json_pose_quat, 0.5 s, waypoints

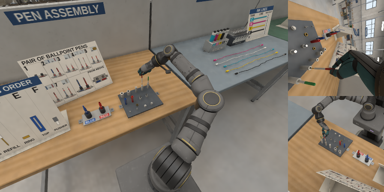R 558 -131 147, 52 9 -85, 0 99 10, 0, tips 13 32 104, 13 48 105, 6 37 60. Base. Camera 11 123 614, 60 -29 -74, -44 -90 0
{"arm": {"position": [0.558, -0.131, 0.147], "rotation": [0.268, 0.016, 0.962, 0.050], "gripper": 0.000, "thumb": [0.013, 0.032, 0.104], "index": [0.013, 0.048, 0.105], "middle": [0.006, 0.037, 0.060]}, "base": [0.000, 0.000, 0.000]}

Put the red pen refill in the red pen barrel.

{"arm": {"position": [0.520, 0.045, 0.202], "thumb": [0.013, 0.034, 0.103], "index": [0.013, 0.047, 0.104], "middle": [0.006, 0.037, 0.059]}}
